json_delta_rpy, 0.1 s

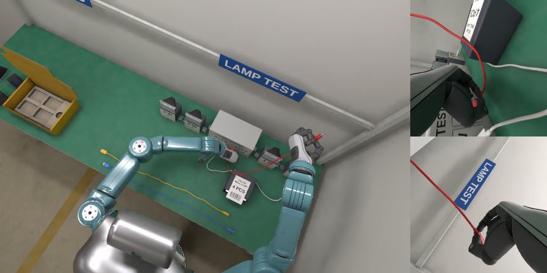R 734 -246 559, 87 -42 -27, 44 90 0, 1, tips 18 35 106, 19 57 108, 6 45 64. L 717 -42 32, 43 6 -90, -15 99 0, 0, tips 18 -37 107, 20 -52 108, 7 -43 74. Base. Camera 284 -94 1289, 32 15 -93, 57 -82 6

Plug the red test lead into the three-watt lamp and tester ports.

{"right": {"grip": 0.00}, "left": {"position": {"x": 1.4, "y": 1.0, "z": -0.3}, "thumb": {"thumb_x": -0.2, "thumb_y": 0.3, "thumb_z": -1.2}}}
